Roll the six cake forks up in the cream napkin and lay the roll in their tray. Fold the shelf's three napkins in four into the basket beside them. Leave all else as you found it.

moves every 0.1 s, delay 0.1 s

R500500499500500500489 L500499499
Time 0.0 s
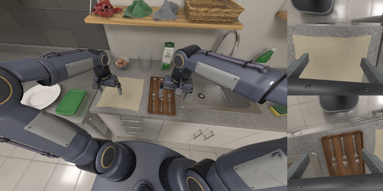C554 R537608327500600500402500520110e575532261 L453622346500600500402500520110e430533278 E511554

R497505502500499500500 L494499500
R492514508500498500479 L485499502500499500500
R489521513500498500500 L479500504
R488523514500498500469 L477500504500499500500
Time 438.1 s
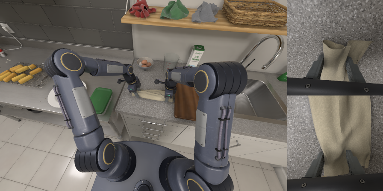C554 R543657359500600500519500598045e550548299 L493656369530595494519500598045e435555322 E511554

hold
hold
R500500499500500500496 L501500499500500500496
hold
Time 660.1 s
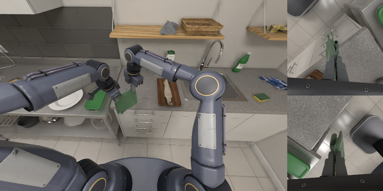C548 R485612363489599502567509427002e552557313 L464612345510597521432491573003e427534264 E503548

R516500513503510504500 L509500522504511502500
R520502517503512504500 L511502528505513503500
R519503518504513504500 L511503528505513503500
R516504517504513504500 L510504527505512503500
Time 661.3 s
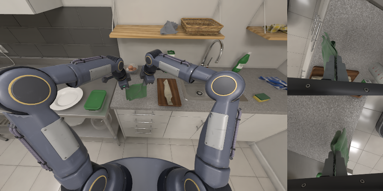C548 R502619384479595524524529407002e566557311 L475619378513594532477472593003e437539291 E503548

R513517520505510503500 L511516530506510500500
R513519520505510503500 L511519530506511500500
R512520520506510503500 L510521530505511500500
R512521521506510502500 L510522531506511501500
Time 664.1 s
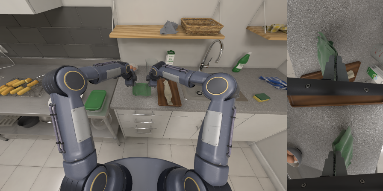C548 R512634401481589542496542409002e567561315 L484634402523589540504458591003e441553312 E503548

hold
hold
hold
hold
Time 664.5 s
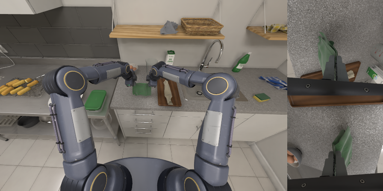C548 R512634401481589542496542409002e567561315 L484634402523589540504458591003e441553312 E503548

Re490495498
Re482489494
Re479488493
Re479489494
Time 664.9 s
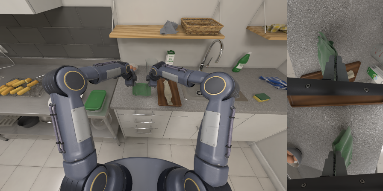C548 R512634401480589542496542409002e564559313 L484634402523589540504458591003e441553312 E503548

Re478491494
Re478493494
Re478494495
Re478495495
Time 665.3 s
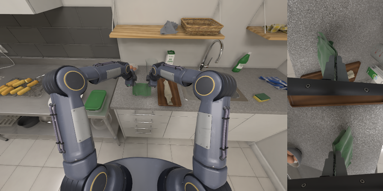C548 R512634401480589542496542409002e555554310 L484634402523589540504458591003e441553312 E503548

Re478496495
Re477498496
Re477499496
Re477500496
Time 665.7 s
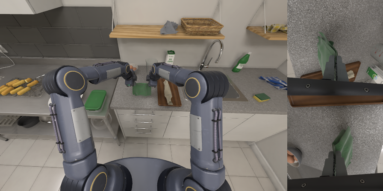C548 R512634401480589542496542409002e546552307 L484634402523589540504458591003e441553312 E503548

Re477501496
Re476502496
R501503499e480504499 L500503499501500500500
R501510501502500499500 L500510501502500500500
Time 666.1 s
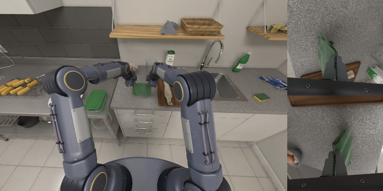C548 R512634401480589542496542409002e536552305 L484634402523589540504458591003e441553312 E503548

R501516502 L500515502502500500500
R501516501503500500500 L500515501503500500500
R501512497504500500500 L500512497504500500500
R500509492505500500500 L500509492505500500500
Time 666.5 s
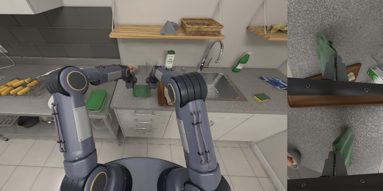C548 R512640402481588544497544410002e533554306 L484640403523588543504455589003e441554314 E503548

R500506487507500500500 L499506487507500500500
R500505483507500500500 L499505483507500500500
R500507481508501500500 L499507481508500500500
R500510483509501500500 L500510483510500500500
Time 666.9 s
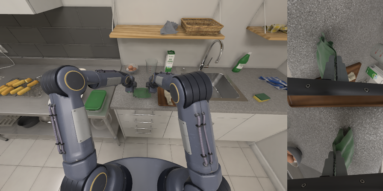C548 R512644398481583552497552415002e534551303 L484644399523583550503448585003e441551311 E503548

R500513484511500499500 L500514485511500500500
R501515485511500499500 L500515485511500500500
R501516486511500499500 L500516485511500500500
R500516486511500500500 L500516486511500500500
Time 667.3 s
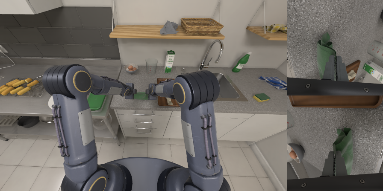C548 R512649391482575564497564423002e536548301 L484649393524575562503436577003e451547307 E503548

R500516486511500500500 L500515487511500500500
R500514486512500500500 L499514487512500500500
R499513487512500499500e501512514 L499513487512500500500
R499513487512500499500e497515515 L499513487512500500500
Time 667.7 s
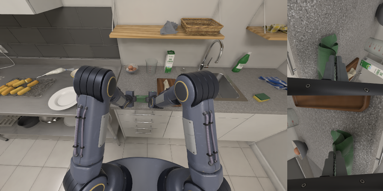C548 R511656386482564575497576435002e538551305 L484656387524564573503424565003e470549307 E503548

R500513487512500500500 L499513487512500499500
R499512487512500500500 L499512487512499499500
R500511486512500499500 L499511486513499499500
R500510485512500499500 L499510486513500500500
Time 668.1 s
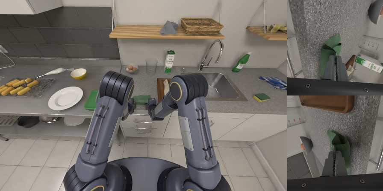C548 R511662380483550585498586449002e535558311 L483662382524550583502414551003e482558311 E503548

R500510485513500500500 L499511485512500500500
R500509487513501500500 L499509487512500499500
R500508489511501500500 L500508489511500499500
R500508491507500500500 L499508491508500500500
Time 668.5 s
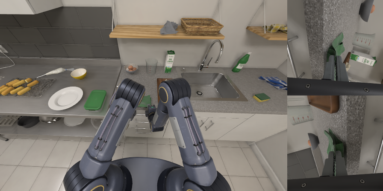C548 R511666375483535592499594465002e528568317 L483666376525535591502406535003e490571318 E503548

R500499499500500500500 L500499499500500500500
hold
hold
hold
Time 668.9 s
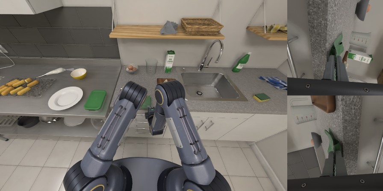C548 R511667374483531594498595468002e526571318 L483667375525531592501405532003e491574319 E503548

hold
L500499499500500500510
L500500499500500500504
L500500498500500500507
L499500498
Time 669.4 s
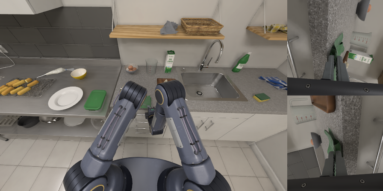C548 R511667374483531594498595468002e526571318 L483667375525531592501405532011e491574319 E503548

L499499497
L499499497501500500504
L498499497
L493500497500500500500
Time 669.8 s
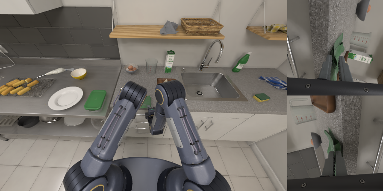C548 R511667374483531594498595468002e526571318 L482667374525531592501405531014e491575319 E503548

L487499497
L480499498
L475498498
L475498498
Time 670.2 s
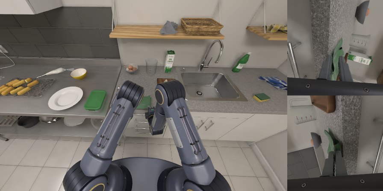C548 R511667374483531594498595468002e526571318 L476667373525531592501405532014e488575321 E503548

L479497499499500500506
R500500498 L485495501494499500500
R500501498 L491491503488499501511
R500502497 L494485506485499501500
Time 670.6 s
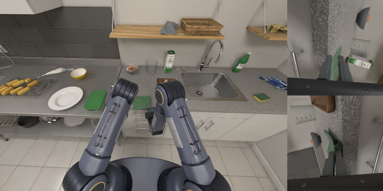C548 R511668373483531594498595468002e526571318 L468666374524537590501407537014e483574323 E503548

R501503497 L495481508485499502515
R501504497 L496479510484499502500
R500504497 L498479510484499501504
L498483510484499501500
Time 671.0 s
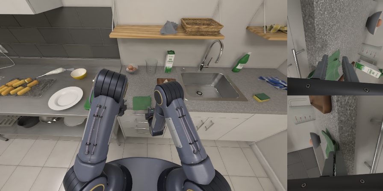C548 R511669373483531594498595468002e525573319 L466658378522557579502418558033e476555311 E503548

L499490509484499502500
R501500499 L501496509484499502500
L503501508485499502500
L504505505487500502500
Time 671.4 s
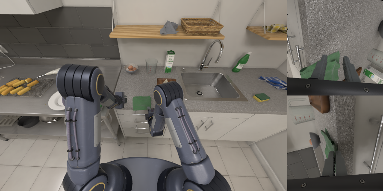C548 R511670372483531594498595468002e525573319 L466655382520574564503434575033e461545304 E503548

L502501505491500502500
R500499499 L502498505494499502500
L503497505494499502500
L508500505491500501500
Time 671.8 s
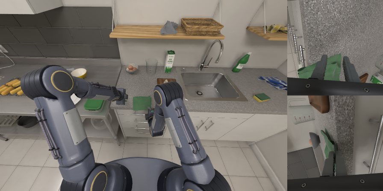C548 R511670372483531594499595468002e525573319 L467655385517582555504444583033e436548306 E503548

L511501507487500501500e473525517
L515502508485500501500e486526521
L517502509485500502500e499525524
L518502508485500502500
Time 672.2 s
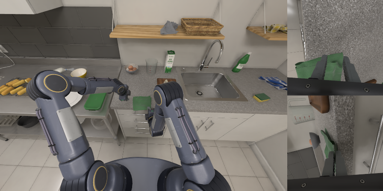C548 R511670372483531594498595468002e525573319 L471656389515591538504461592033e425557312 E503548

L520502509485499502500
L521502509485499502500
L522503509485499502500
L517502506489500502500
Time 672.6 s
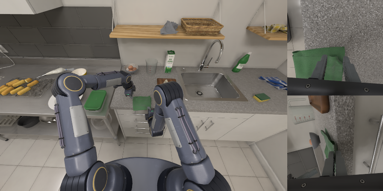C548 R511670372483531594498595468002e525573319 L479657393512598517504482598033e431567322 E503548

hold
hold
hold
L500499499
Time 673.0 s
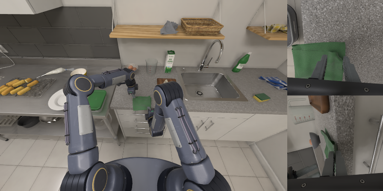C548 R511670372483531594498595468002e525573319 L482658394511599510504489599033e436572327 E503548

hold
hold
R501499500
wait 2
R500500499 L502502500499494498503
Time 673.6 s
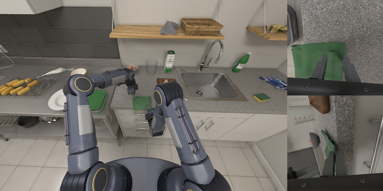C548 R511670372483531594498595468002e525573319 L482658394511599510504489599033e436572327 E503548

L504504500499488497505
L504506501499486496500
L505505501499486496503
L504505500498485496500
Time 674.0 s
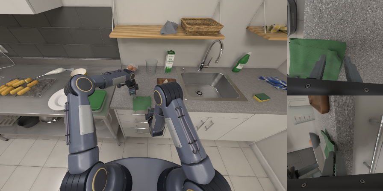C548 R511670372483531594498595468002e525573319 L484660395513599511488491599040e436573327 E503548

L504505500499485496500
L504505501499486496500
L504505501499486496505
L504505501499486497500
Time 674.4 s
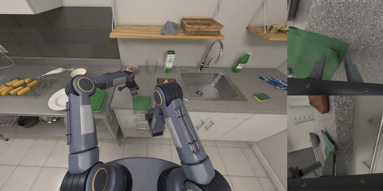C548 R511670372483531594498595468002e525573319 L485662396517598512466495594044e437573328 E503548

L504505500498486497500
L505505500498486496500
L504505501499487496500
L502503500500492498500
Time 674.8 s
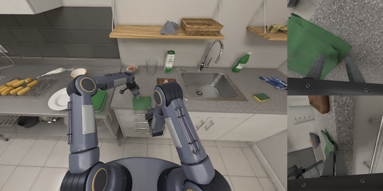C548 R511670372483531594498595468002e525573319 L487665396519597513447499585045e438574328 E503548

hold
hold
L501503499500500500500
L501507499
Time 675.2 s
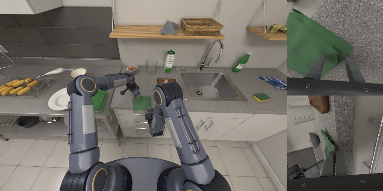C548 R511670372483531594498595468002e525573319 L487666397520597514443500582045e438574328 E503548

L501508498
L500506498
L501504498
L501503498500500500497
